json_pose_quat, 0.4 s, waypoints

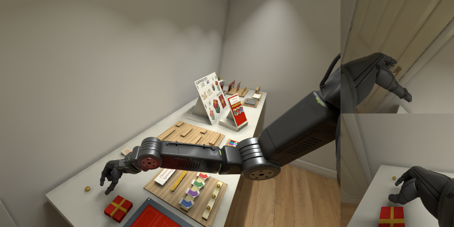R 581 -24 870, 16 55 -82, 97 -25 2, 17, tips 13 18 105, 12 60 106, 6 37 62, -8 34 55, -18 33 50. L 492 260 1223, 74 -61 -27, -64 -77 -1, 81, tips 13 10 103, 18 -89 104, 3 -89 105, -11 -90 102, -24 -88 86. Base. Camera 220 170 1296, 49 -77 -42, -84 -55 2
{"right": {"position": [0.581, -0.024, 0.870], "rotation": [0.175, -0.752, -0.588, -0.243], "gripper": 0.017, "thumb": [0.013, 0.018, 0.105], "index": [0.012, 0.060, 0.106], "middle": [0.006, 0.037, 0.062], "ring": [-0.008, 0.034, 0.055], "little": [-0.018, 0.033, 0.050]}, "left": {"position": [0.492, 0.260, 1.223], "rotation": [0.199, 0.748, -0.274, 0.571], "gripper": 0.081, "thumb": [0.013, 0.010, 0.103], "index": [0.018, -0.089, 0.104], "middle": [0.003, -0.089, 0.105], "ring": [-0.011, -0.090, 0.102], "little": [-0.024, -0.088, 0.086]}, "base": [0.000, 0.000, 0.000]}

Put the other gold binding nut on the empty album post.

{"right": {"position": [0.662, -0.037, 0.845], "rotation": [0.143, -0.808, -0.509, -0.262], "index": [0.012, 0.059, 0.106], "middle": [0.006, 0.037, 0.061]}, "left": {"position": [0.492, 0.261, 1.223]}}
